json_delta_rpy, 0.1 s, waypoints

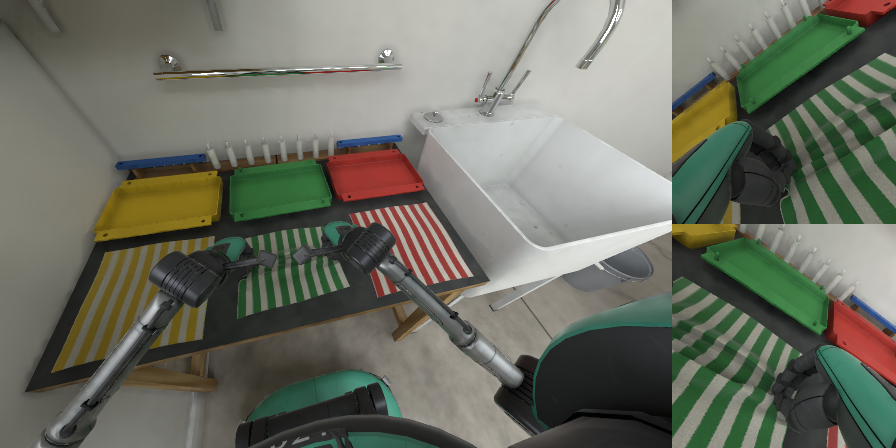R 430 -95 15, 2 10 -99, 100 -1 2, 0, tips 16 47 121, 23 57 125, 8 56 124, -10 43 56, -22 42 51. L 432 98 16, 1 -9 -100, -100 1 -1, 0, tips 17 -51 119, 24 -55 125, 5 -52 122, -10 -43 56, -22 -42 51. Base. Head -14 42. Camera 156 -20 500, 59 -18 -79, -24 -97 4

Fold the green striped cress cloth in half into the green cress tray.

{"right": {"position": {"x": -0.2, "y": 0.0, "z": 1.8}, "rotation": {"roll": 0.8, "pitch": 0.0, "yaw": 0.1}, "thumb": {"thumb_x": 2.0, "thumb_y": 22.0, "thumb_z": -11.0}, "index": {"index_x": -2.7, "index_y": -13.7, "index_z": -5.4}, "middle": {"middle_x": -2.0, "middle_y": -12.9, "middle_z": -6.0}, "ring": {"ring_x": -0.1, "ring_y": 0.3, "ring_z": -0.2}, "little": {"little_x": 0.8, "little_y": -1.1, "little_z": 1.3}}, "left": {"position": {"x": 0.0, "y": 0.0, "z": 2.1}, "rotation": {"roll": -0.8, "pitch": 0.0, "yaw": 0.0}, "thumb": {"thumb_x": 2.3, "thumb_y": -15.1, "thumb_z": -8.4}, "index": {"index_x": -2.6, "index_y": 13.6, "index_z": -6.1}, "middle": {"middle_x": 0.0, "middle_y": 7.7, "middle_z": -3.8}, "ring": {"ring_x": -0.1, "ring_y": -0.2, "ring_z": -0.2}, "little": {"little_x": 0.6, "little_y": -0.2, "little_z": 0.8}}, "base": {"forward": -0.3, "left": -0.3, "turn_left": 0.0}, "head": {"pan": 0.1, "tilt": -0.8}}
